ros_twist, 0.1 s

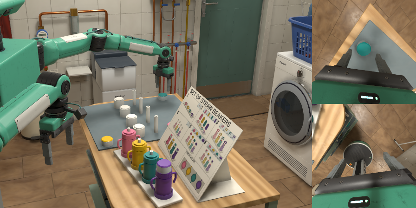R 362 -267 270, 0 0 -100, -21 -98 0, 110. L 589 757 78, 1 0 -100, 81 -59 1, 69. Base. Camera 737 -1224 873, -8 91 -41, 99 10 2

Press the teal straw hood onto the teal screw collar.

right_twist: {linear: {x: 0.000, y: 0.000, z: 0.000}, angular: {x: 0.00, y: 0.00, z: 0.00}}
right_gripper: {position: 0.110}
left_twist: {linear: {x: 0.001, y: 0.000, z: -0.049}, angular: {x: 0.00, y: 0.00, z: 0.00}}
left_gripper: {position: 0.069}
cmd_vel: {linear: {x: 0.000, y: 0.000}, angular: {z: 0.00}}
